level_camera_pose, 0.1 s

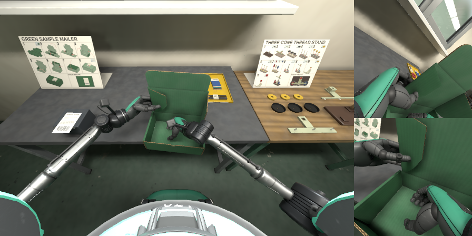R -37 496 286, -52 85 -6, -4 4 100, 44, tips 15 17 124, 21 76 125, 4 76 125, -12 78 122, -27 79 109. L -84 384 361, 99 14 2, 2 2 -100, 6, tips 15 -40 123, 21 -59 124, 4 -61 124, -13 -63 121, -27 -64 109. Base. Head 0 47. Camera 1305, 0 80 60, 100 0 0
R491624321448585494496504600044t500500500i500500500m500500500r500500500l500500500 L479596340599514502502502400006t500500500i500500500m500500500r500500500l500500500 B500500500 E500500

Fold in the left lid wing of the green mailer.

R490627321448585491495507600043r498509502l500501500 L480596340599514501501501400005t500500499i500500499m500499500r499501500l500499500
